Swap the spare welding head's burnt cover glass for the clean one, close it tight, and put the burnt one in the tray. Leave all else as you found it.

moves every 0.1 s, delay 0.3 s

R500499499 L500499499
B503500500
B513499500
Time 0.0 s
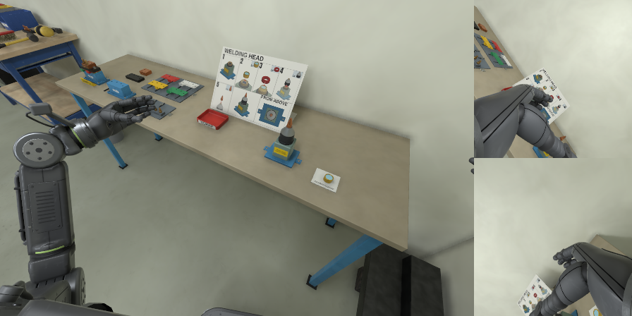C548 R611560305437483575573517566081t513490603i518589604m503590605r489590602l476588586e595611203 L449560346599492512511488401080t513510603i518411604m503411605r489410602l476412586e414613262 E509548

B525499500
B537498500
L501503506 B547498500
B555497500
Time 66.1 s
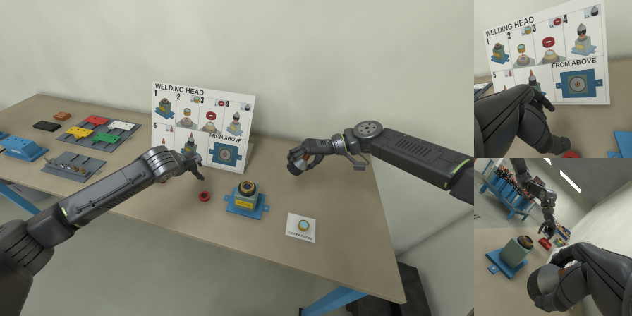C546 R552611357460592506409460514045t513509605i520566605m506566606r491536547l482535542e615563286 L475619357541591510522500403031t513491605i512431606m505463562r492466555l482467550e404585278 E494545

L563482470500512500500
L563481471500512499500e536498521
L564481470500512499500e536486525
L563482471500511499500e536474529
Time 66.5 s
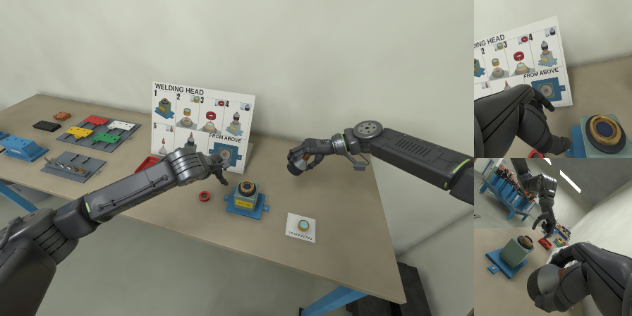C546 R552611357460592506409460514045t513509605i520566605m506566606r491536547l482535542e615563286 L496613347541591504509501400031t513491605i512431606m505463562r492466555l482467550e412586284 E494545

L563482471500511500500e538466530
L562483471499511500500e541461529
L563484470499511500500e545462525
L562488470500512500500e549474518
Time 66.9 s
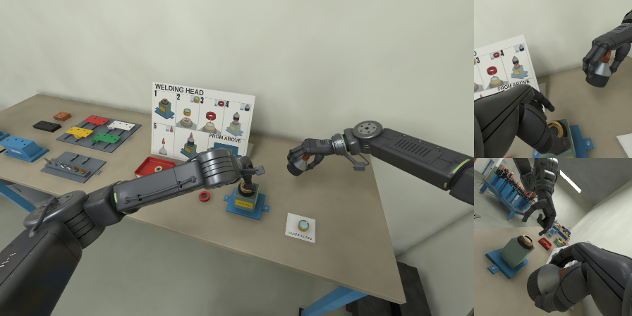C546 R552611357460592506409460514045t513509605i520566605m506566606r491536547l482535542e615563286 L517608338542591499497501400031t513491605i512431606m505463562r492466555l482467550e424583292 E494545

L562495470500513500500e551487511
L558510472500515500500e548503503
L551527476500516500500
L536545483500516499500
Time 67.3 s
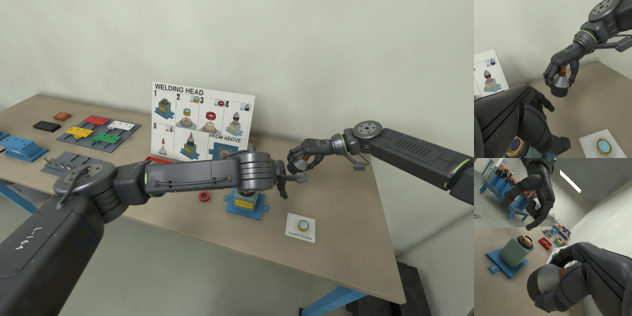C546 R552611357460592506409460514045t513509605i520566605m506566606r491536547l482535542e614563286 L538604329541591493484500401031t513491605i512431606m505463562r492466555l482467550e438571300 E494545

L520557490500515499500
L507561495500513499500
L500559498500510499500e501535485
L498550499501507500500e502534484
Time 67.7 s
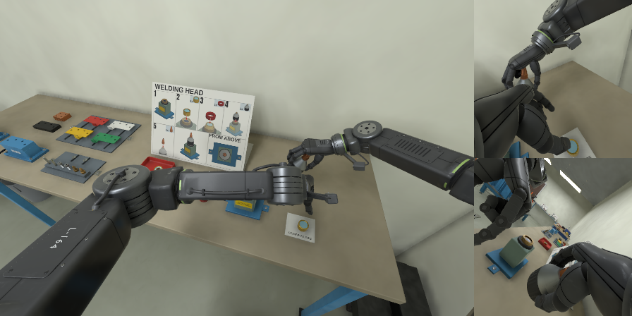C546 R552611357460592506410460514045t513509605i520566605m506566606r491536547l482535542e614563286 L554613322539591486467500406031t513491605i512431606m505463562r492466555l482467550e452573301 E494545

Rt500522497m500489497 L498539499501504500500e502529485
L498524499
hold
hold
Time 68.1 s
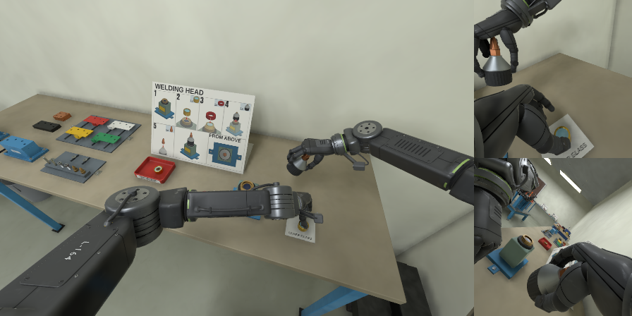C546 R552611357460592506409460514045t513509605i520566605m506566606r491536547l482535542e614563286 L555631321537591482456500410031t513491605i512431606m505463562r492466555l482467550e453584296 E494545

hold
hold
Rt502523496
hold
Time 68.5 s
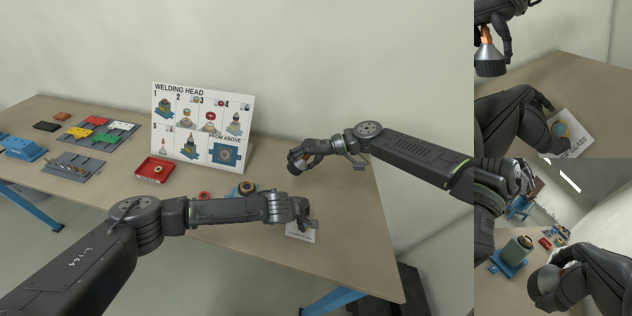C546 R552611357460592506410460514045t512508605i520565605m506566606r491536547l482535542e614563286 L555635321537591482455500411031t513491605i512431606m505463562r492466555l482467550e453588294 E494545

hold
hold
L498499499
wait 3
L500504500t500497500i500502500
L500509501t500495500i500504500
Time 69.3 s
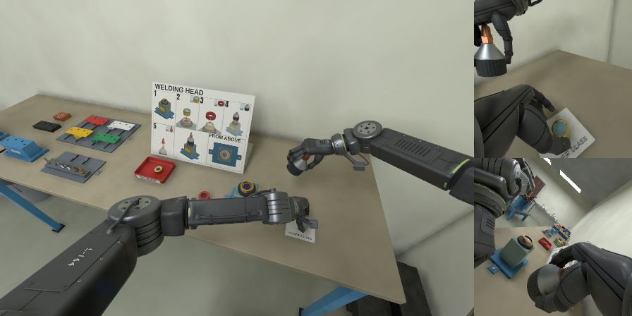C546 R552611357460592506410460514045t512508605i520565605m506566606r491536547l482535542e614563286 L555635321537591482456500410031t513491605i512431606m505463562r492466555l482467550e453588294 E494545

L500513501t500495500i500505500
L500514500t500495500i500505500
L499512499t500496500i500506500
L499509499t500496500i500506500e502508495
Lt500496500i500507500e502506496
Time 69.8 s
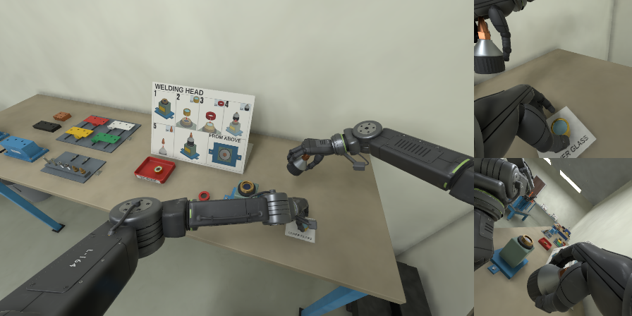C546 R552611357460592506410460514045t512508605i520565605m506566606r491536547l482535542e614563286 L555638322537591482455500410026t513487605i512434606m505463562r492466555l482467550e454589293 E494545

Rt503523496m499489497 Lt500496500i500507500
Lt500501500i501507500
Lt500496499i501505498
Lt500491498i501509497m500500498r500500498l501500499
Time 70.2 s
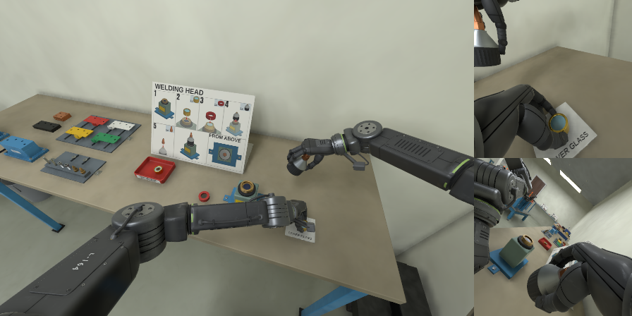C546 R552611357460592506409460514045t512508605i520565605m506566606r491536547l482535542e614563286 L555641322537591482455500410018t513483605i512441606m506463562r492466555l482467550e454592292 E494545

Lt501485497i501511496m500500497l501500498
Lr500500497
L499497498m500500497l500500498
Rt500523496 L499489498r500500498l500500498e499501499
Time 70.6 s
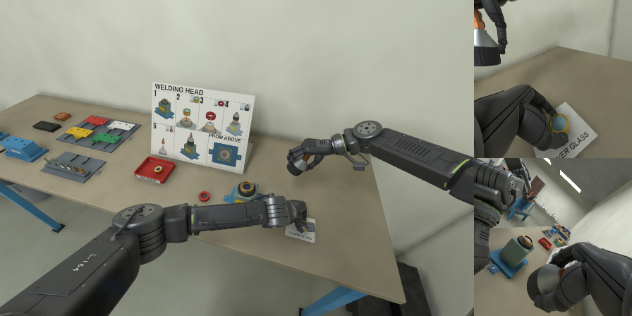C546 R552611357460592506410460514045t514508605i520566605m505566606r491536547l482535542e614563286 L555641322537591482456500410017t513484604i513444605m506463562r492466555l482467550e454592292 E494545

L497478500500498499500m500500497r500500498
L484467506499494497500
L469460513499490496500m500500497r500500498l500500498
L455458520499489496500
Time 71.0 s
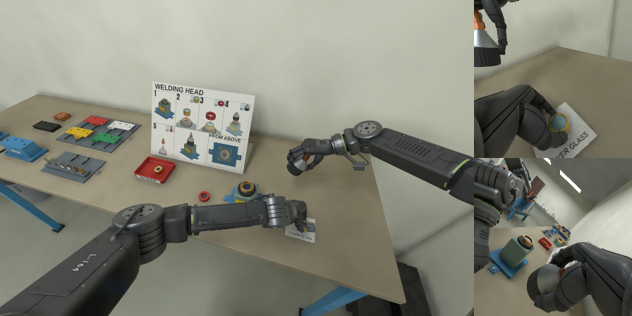C546 R552611357460592506410460514045t514508605i520566605m505566606r491536547l482535542e614563286 L555641322537591482455500410016t513482604i512444605m506463558r492466552l482467547e454592292 E494545

R498498499500500500500 L447457523499490496500
L444457525499492497500i502512497m500499498r500499498l500499498e452480505
L443458526499493497500e452477504
R500499498 L443458526499493497500e453474502
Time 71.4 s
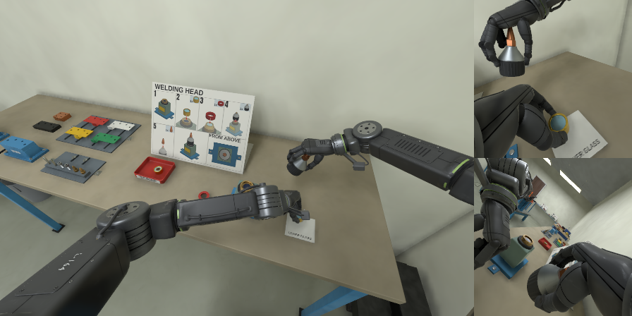C546 R552611357460592506410460514045t513508604i520565605m505566606r491536547l482535542e614563286 L547629326542590484464501407016t513482604i512444605m506463555r492466550l482466545e446591292 E494545

L442459526499492497500
L441463526499490497500r500499499l500499499
L444470525499489496500
L457490518498488496500
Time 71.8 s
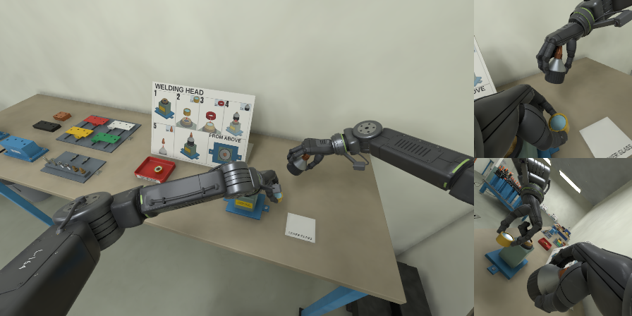C546 R552611357460591506410460514045t513508604i520565605m505566606r491536547l482535542e615563286 L530616334546588487472501404017t513482604i513444605m506462553r492465548l482466543e431584293 E494545

L474510510499489496500
L488525504
L496527500500496498500
L498519499
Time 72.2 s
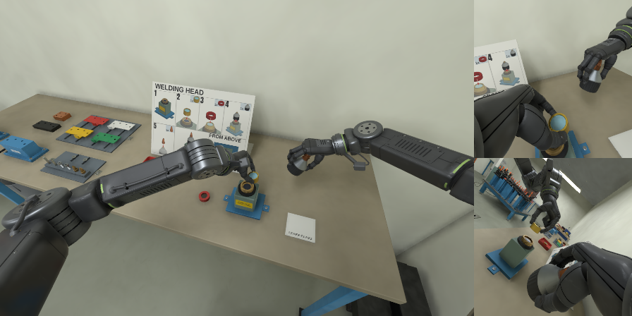C546 R552611357460591506410460514045t513508604i520565605m505566606r491536547l482535542e615563286 L513606343551586492484501401017t513482604i513444605m506462553r492465547l482465542e418579291 E494545

hold
hold
hold
Rt500523497
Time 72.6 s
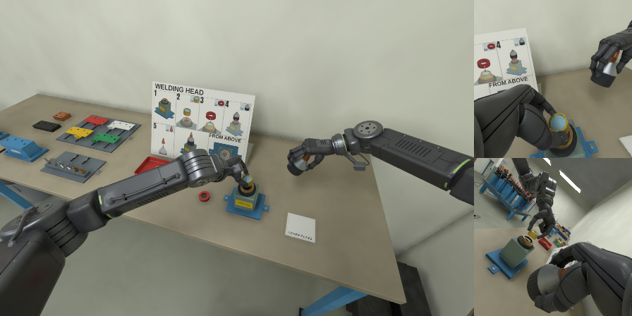C546 R552611357460591506410460514045t513508604i520565605m505566606r491536547l482535542e615563286 L510613344554584495490500400017t513482604i513444605m506462553r492465547l482465542e416584287 E494545

hold
L500500499
L500501499
L500503499
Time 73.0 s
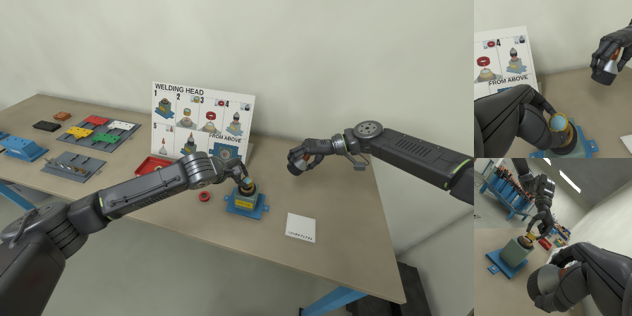C546 R552611357460591506410460514045t513508605i520565605m505566606r491536547l482535542e615563286 L510614344554584495490500400017t513482604i513444605m506462553r492465547l482465542e416585287 E494545

L500504499
L499504499
L497503499
L497501499500500502500
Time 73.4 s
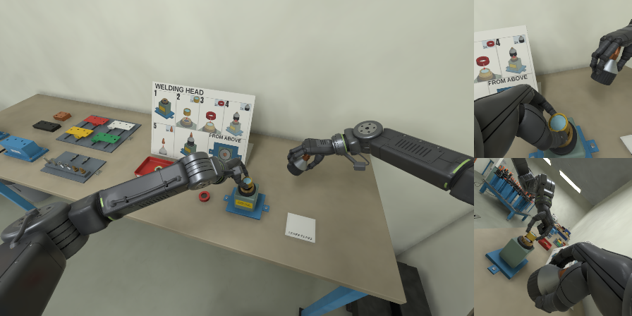C546 R552611357460591506410460514045t512508605i520565605m505566606r491536547l482535542e615563286 L510615344554584495490500400017t513482604i513444605m506462553r492465547l482465542e417585287 E494545

L497500499500500504500
L500500499501500507500e506492508
L502500499501500511500
L503502499501500512500
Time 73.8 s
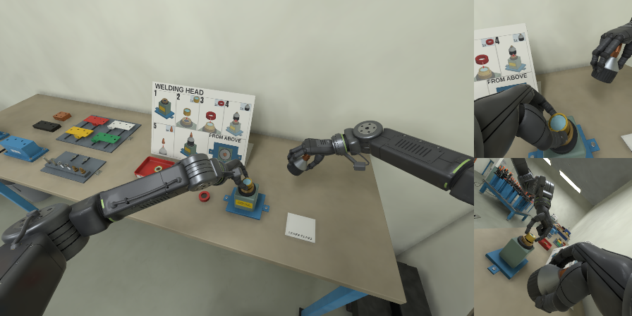C546 R552611357460591506410460514045t512508605i520565605m505566606r491536547l482535542e615563286 L510616344554584495490500400017t513482604i513444605m506462553r492465547l482465542e417585287 E494545

L502503499
L501504498
hold
hold
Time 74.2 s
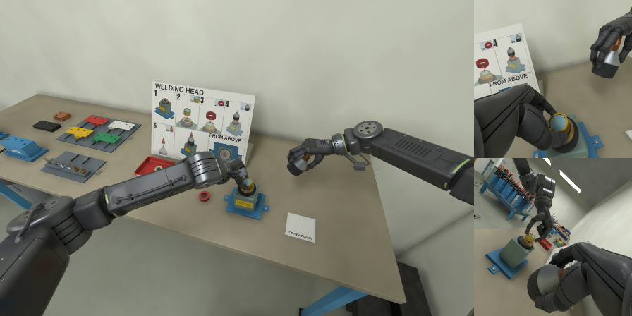C546 R552611357460591506410460514045t512508605i520565605m505566606r491536547l482535542e615563286 L510616344545589496490500400017t513483604i513444605m506462553r492465547l482465542e419583290 E494545

hold
hold
L498498499499500492500
L496494499499500486500
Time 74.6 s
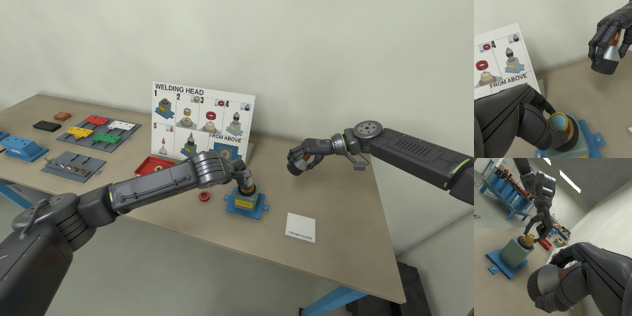C546 R552611357460591506410460514045t512508605i520565605m505566606r491536547l482535542e615563286 L510617344542591496490500400017t513483604i513444605m506462553r492465547l482465542e420582291 E494545

L496494499499500486500
hold
L498499499
L499502498
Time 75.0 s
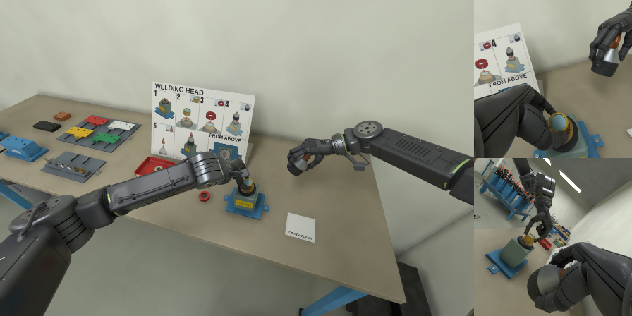C546 R552611357460591506410460514045t512508605i520565605m505566606r491536547l482535542e614563286 L510617344547588495490500400017t513483604i513444605m506462553r492465547l482465542e418583289 E494545

Rt502524496m500490497 L498502499
L497501499
L497499499500500502500
L498499499500500505500
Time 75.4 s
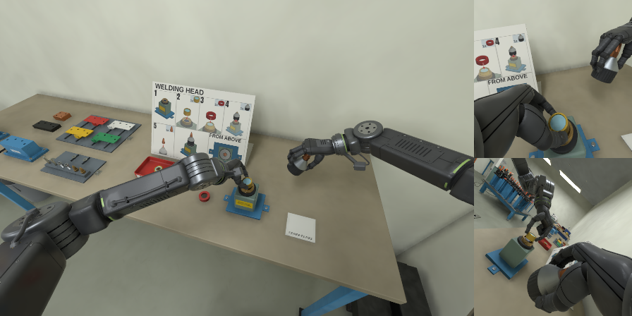C546 R552611357460591506410460514045t512508605i520565605m505566606r491536547l482535542e615563286 L510616344553584495490500400017t513483604i513444605m506462553r492465547l482465542e417585287 E494545

L501500498501500509500
L503501498501500512500
L503502499501500510500
L501503499
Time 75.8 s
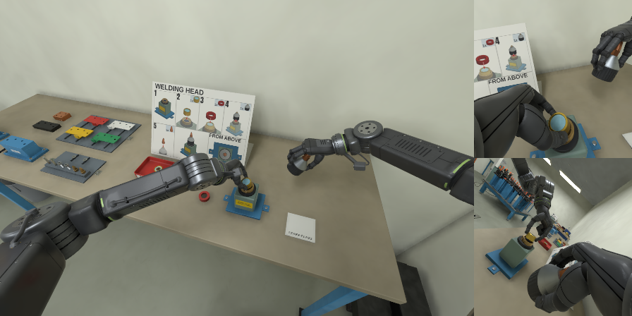C546 R552611357460591506410460514045t512508605i520565605m505566605r491536547l482535542e615563286 L509616344552585495490500400017t513483604i513444605m506462553r492465547l482465542e417584287 E494545

hold
hold
hold
hold
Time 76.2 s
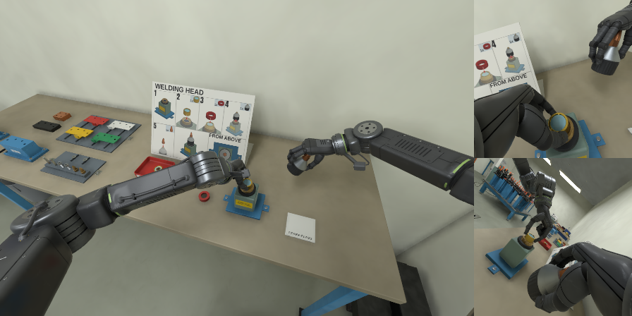C546 R552611357460591506410460514045t512508605i520565605m505566605r491536547l482535542e615563286 L510617344542591496490500400017t513483604i513444605m506462553r492465547l482465542e420583290 E494545

L500501499t500493499i501506499
Lt500501500i500501500
Li500499500
Lt500501500i500498500
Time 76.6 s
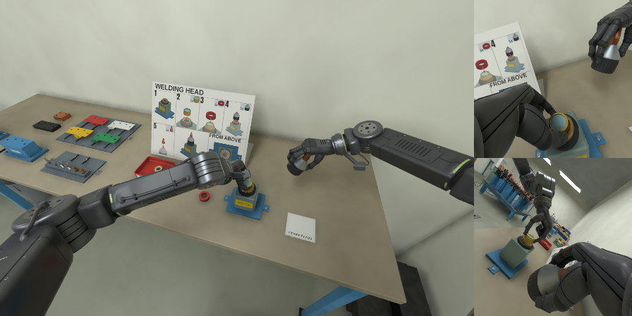C546 R552611357460591506410460514045t512508605i520565605m505566605r491536547l482535542e615563286 L510617344542591496490500400017t513483604i513444605m506462553r492465547l482465542e420583290 E494545

Lt500501500i500497500
Lt500502500i500497500
L499498498t500507500i500488500m500501503r500500502l500501503
L499495498t500512500i500484500m500500505r500501503l500501502
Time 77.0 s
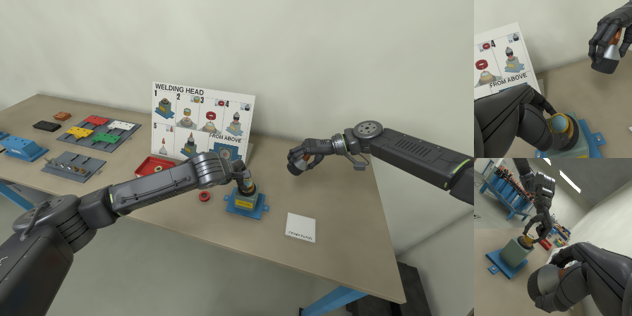C546 R552611357460591506410460514045t512508605i520565605m505566605r491536547l482535542e615563286 L510618344542591496490500400020t513485605i513443605m506462553r492465547l482465542e420583290 E494545

L499486498t500509500i500488500m500500505r500503504l501502505
L498475499500498500500t500504500m500500505r500501505l501502503e499486506
Rt503523496 L493464500500494501500m500501504l501502503
L484461501500490501500m499501504r500499503l500501502
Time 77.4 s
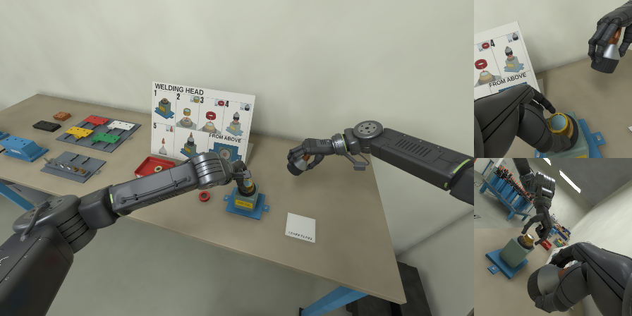C546 R552611357460591506410460514045t512508605i520565605m505566605r491536547l482535542e615563286 L510618344542591496490500400031t513491605i513432606m506463556r492465549l481465544e420583290 E494545

L469480503500489502500r500500502
L455506506500489501500m500500501l500500501
L445530508500490501500l500500501
L442542508500492501500e467512473
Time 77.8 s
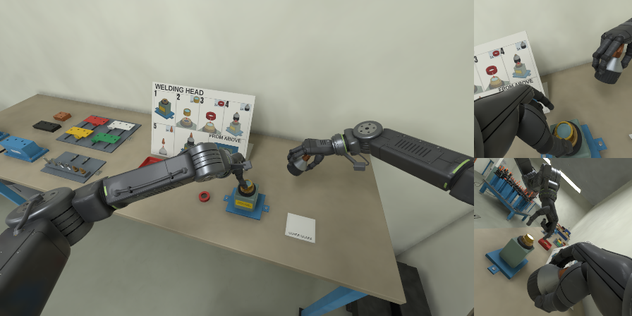C546 R552611357460591506410460514045t514508605i520566605m505566605r491536547l482535542e615563286 L508609344541591498495500400037t513495605i513427605m506463561r492466554l482468548e419579292 E494545

L443547508500493501500l500499501e469511472
L445548507500493501500e474510474
Rt500523496i498489498 L450546506500492501500
L456543505500491501500
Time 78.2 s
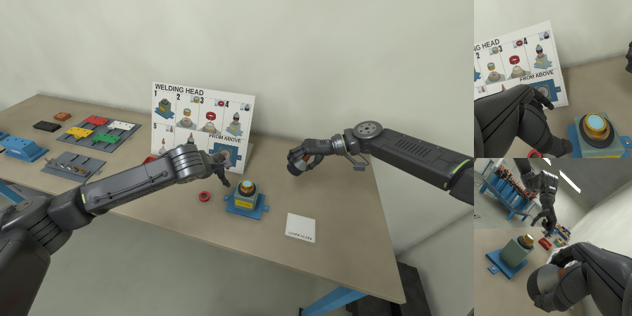C546 R552611357460591506410460514045t514508605i520566605m505566605r491536547l482535542e615563286 L493614347540591502507500400037t513495605i513427605m505464562r492466555l482468549e410580285 E494545

L470538503500493501500
L484532501501495501500
L494521500501497501500
hold
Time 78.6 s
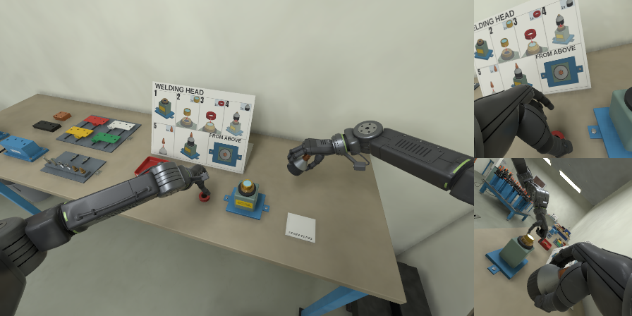C546 R552611357460591506410460514045t513508605i519566605m505566605r491536547l482535542e615563286 L477629350539592506515499401037t513495605i513427605m505464562r492466555l482467550e402584277 E494545

hold
hold
hold
L500504497t500498500i500502500
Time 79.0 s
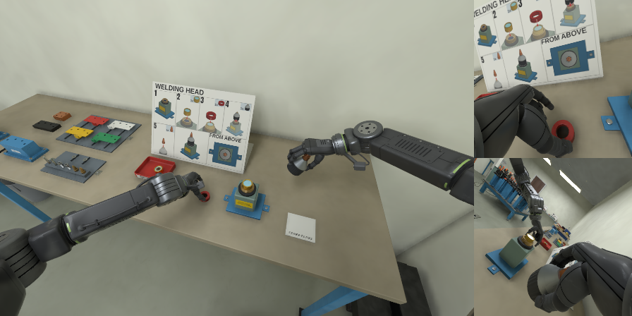C546 R552611357460591506410460514045t513508605i519566605m505566605r491536547l482535542e615563286 L473637350538592508520500402037t513495605i513427605m505464562r492466555l482467550e403587275 E494545

L500509497t500496500i500504500
L500513497i500504500
L500514498t500497500i500505500
L500512498t499497500i500505500
L500509498t499497500i500505500
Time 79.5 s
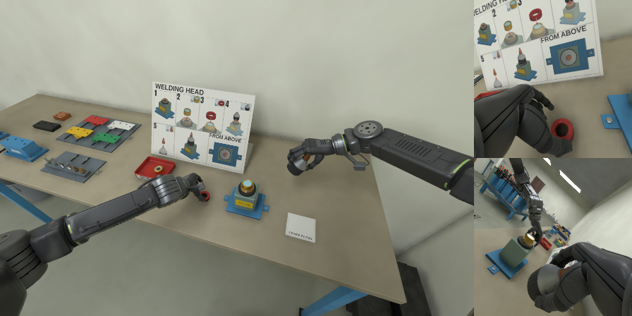C546 R552611357460591506410460514045t513508605i519566605m505566605r491536547l482535542e615563286 L473639350538592508520500402035t513494605i513428605m505464562r492466555l482467550e403588274 E494545

Rt500523496 Lt500496500i500505500
Lt500496500i500505500
L499500499t500496500i500505500
Lt500496500i500505500
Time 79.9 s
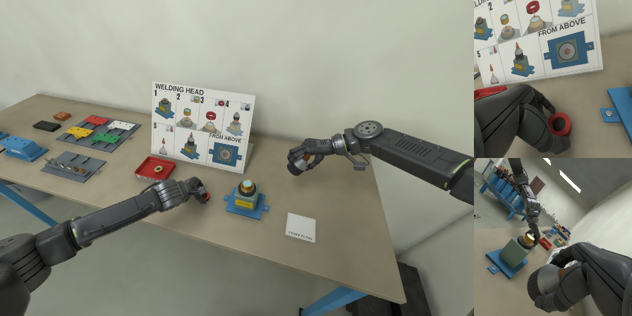C546 R552611357460591506410460514045t513508605i519566605m505566605r491536547l482535542e615563286 L473643350538592508520500402028t513490605i513434605m505464562r492466555l482467550e404590274 E494545

Lt500499500i500501500
Lt500496499i500505499
Lt500491499i501509498m500500498r500500498l500500498
L499498499t501487498i502513497m500500497l501500498
L500490499r500500497
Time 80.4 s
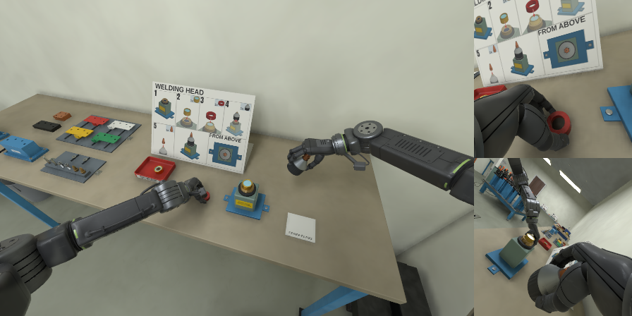C546 R552611357460591506410460514045t512508605i519566605m505566605r491536547l482535542e615563286 L473643350538592508520500402022t513487605i513439606m506464562r492466555l482467550e404590274 E494545

L501479499500501499500t501487498i501513497m500500497l501500498e496489505
L511467498500505497500m500500497r500500498e496484509
L522459496500508496500r500500498l500500498
L534454494500510495500m500500497r500500498l500500498
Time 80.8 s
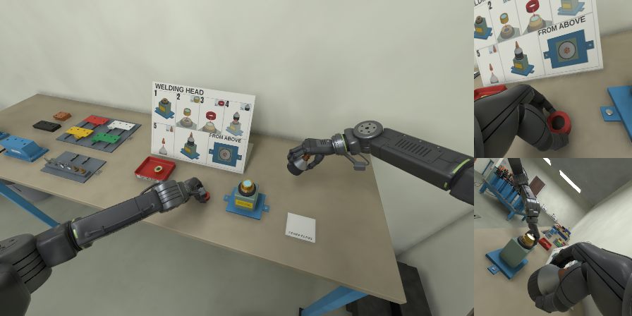C546 R552611357460591506410460514045t512508605i519566605m505566605r491536547l482535542e615563286 L473643350538592508520500402021t513485605i513441605m506463560r492466553l482467548e404590274 E494545

L541451492500509496500
L545451491500507496500m500500498r500500498l500500498
L546451491500506497500m500500498
L547451491500506497500e524485526
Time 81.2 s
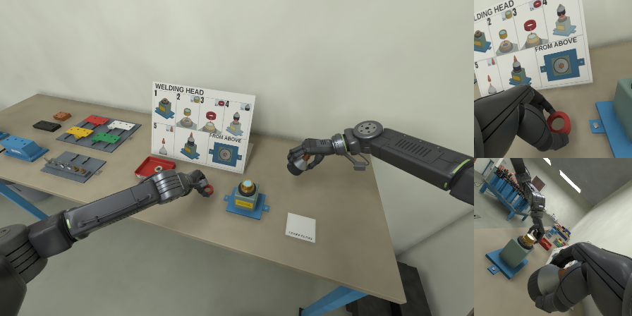C546 R552611357460591506410460514045t512508605i519566605m505566605r491536547l482535542e615563286 L479631349541591505513500401021t513486605i512441605m506463556r492467551l482467546e403585277 E494545

L548453491500507497500m500499498r499499499l500499499e526484527
L548458491500509496500e526485524
L545468492500511495500e524491519
L531489494500511495500e516500509
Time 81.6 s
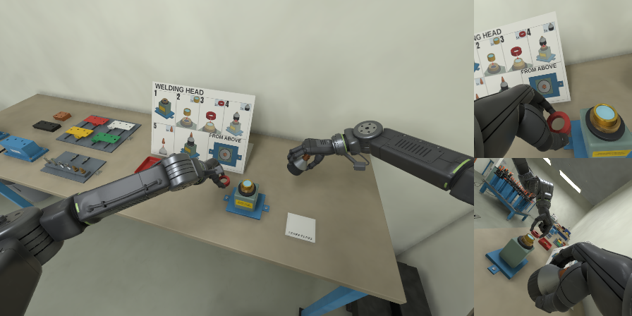C546 R552611357460591506410460514045t512508605i519566605m505566605r491536547l482535542e615563286 L494616346545589502506499400021t513486605i512441605m506463554r492467549l482467544e409582284 E494545

L517510496501509495500r500499499l500499499e507508500
L505523498
L500525499
L499517498
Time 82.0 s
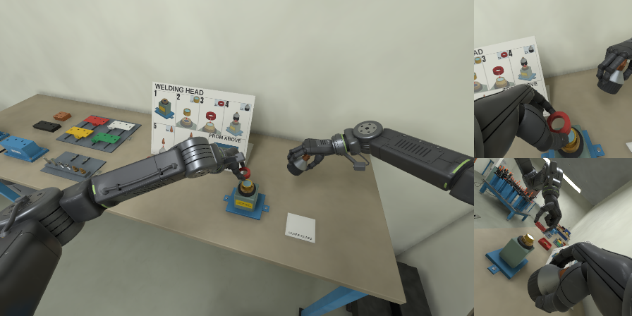C546 R552611357460591506410460514045t512508605i519566605m505566605r491536547l482535542e615563286 L508605344549587497495499400021t513486605i512441605m506462553r491466548l482466544e417578291 E494545

L499509498
L499503498500500500500
hold
hold
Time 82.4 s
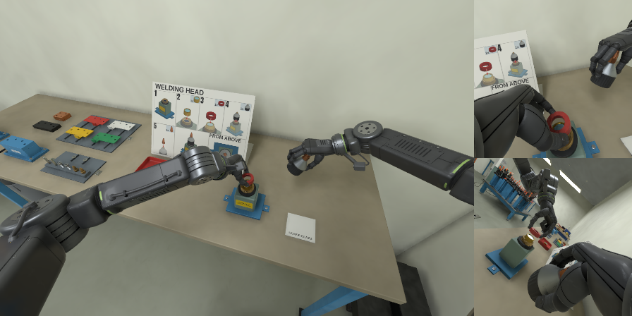C546 R552611357460591506410460514045t512508605i519566605m505566605r491536547l482535542e615563286 L510612344551586495490500400021t513486605i512441605m506462553r492465547l482465543e417582289 E494545

L499499499
L499499499
L498500499
L497502499
L497504499
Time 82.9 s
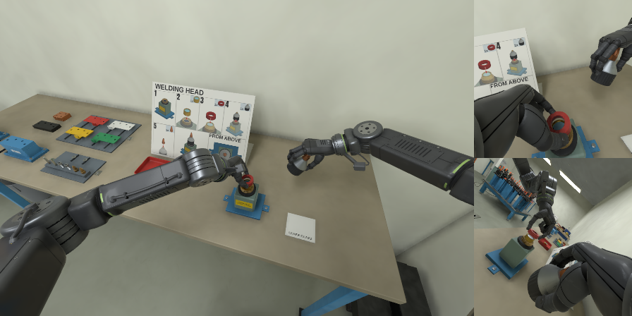C546 R552611357460591506410460514045t512508605i519566605m505566605r491536547l482535542e615563286 L510613344551586495490500400021t513486605i512441605m506462553r492465547l482465543e417582289 E494545

L499504499t500487497r500499500
L501503499
L503501498500500501500
L502500498501500503500
L502499498501500507500
